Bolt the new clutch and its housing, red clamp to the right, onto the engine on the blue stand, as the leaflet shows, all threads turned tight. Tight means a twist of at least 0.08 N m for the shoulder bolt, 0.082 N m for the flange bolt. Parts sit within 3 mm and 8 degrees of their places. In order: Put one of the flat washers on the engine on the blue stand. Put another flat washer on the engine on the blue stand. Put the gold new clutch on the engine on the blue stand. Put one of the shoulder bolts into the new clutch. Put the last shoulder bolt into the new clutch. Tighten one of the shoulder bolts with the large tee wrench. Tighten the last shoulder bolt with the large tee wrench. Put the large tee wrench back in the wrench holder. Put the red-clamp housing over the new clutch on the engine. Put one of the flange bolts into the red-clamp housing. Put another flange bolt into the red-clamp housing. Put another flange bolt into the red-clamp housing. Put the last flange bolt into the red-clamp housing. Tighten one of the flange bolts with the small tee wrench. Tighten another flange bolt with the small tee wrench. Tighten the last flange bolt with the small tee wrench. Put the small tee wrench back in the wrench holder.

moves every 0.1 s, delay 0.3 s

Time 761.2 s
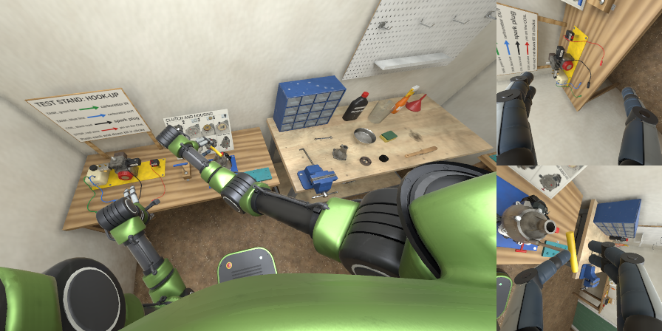C558 R449662380553559561539419544026t500478645i512522647m488521646e495625300 L384671310453565560539576449126t500575645i512426647m488426647e452655222 E488558

R517499489501437500500
R519499491501434500500
R520499495501432500500
R519499499501432500500
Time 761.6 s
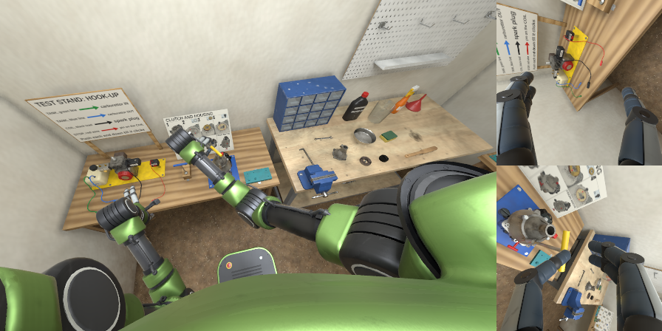C558 R451659378514559579511420558026t500478645i512522647m488521646e512641290 L384671310453565560539576449126t500575645i512426647m488426647e452655222 E488558

R519499502501431500500
R517499505501431500500
R516499508501431500500
R514499511501431500500
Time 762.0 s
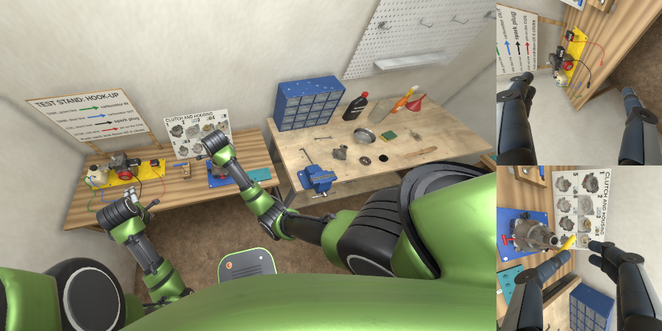C558 R455659376460559570471419552026t500478645i512522647m488521646e524648287 L383671311453565561539576449126t500575645i512426647m488426647e451655223 E488558

R512499513501431501500
R509499515501432501500
R506500515500435500500
R503503513501445500500
